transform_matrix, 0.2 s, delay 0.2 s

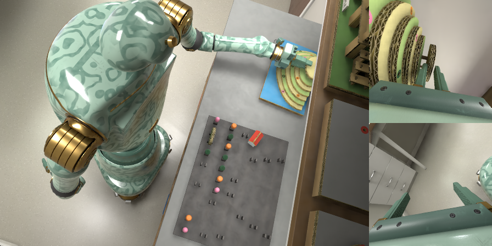R -215 -260 529, -81 25 -53, 53 71 -47, 110. L 545 562 959, 99 17 1, 0 0 100, 18. Base. Camera 332 -308 1945, -8 35 -93, 86 50 11
right matrix: -0.258 0.528 -0.809 -0.215 0.659 0.708 0.252 -0.260 0.706 -0.468 -0.531 0.529; gripper: 0.110
left matrix: -0.168 -0.004 0.986 0.545 0.986 -0.005 0.168 0.562 0.004 1.000 0.005 0.959; gripper: 0.018
base: 0.000 0.000 0.000

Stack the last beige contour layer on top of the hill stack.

right matrix: -0.259 0.528 -0.809 -0.215 0.659 0.709 0.252 -0.260 0.706 -0.468 -0.531 0.529
left matrix: -0.169 -0.009 0.986 0.526 0.986 -0.006 0.169 0.559 0.004 1.000 0.009 0.957; gripper: 0.017
